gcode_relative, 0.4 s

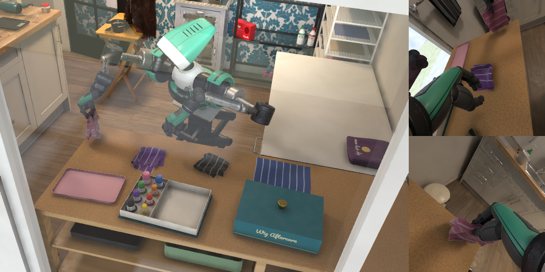R 667 -144 923, -6 10 -99, 56 -82 -12, 0, tips 13 39 125, 25 49 125, 4 51 126, -10 43 56, -22 41 51. L 491 227 921, 0 0 -100, -86 51 0, 19, tips 15 -30 124, 23 -63 125, 6 -64 125, -10 -40 66, -21 -39 59. Base. Camera 1626 1178 1993, -67 -46 -59, -60 79 7

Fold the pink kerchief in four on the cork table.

T1 G91 G1 X-0.8 Y0.0 Z1.8 A-0.4 B0.0 C0.2 S0.0
T2 G91 G1 X0.0 Y0.0 Z0.0 A0.0 B0.0 C0.0 S18.8
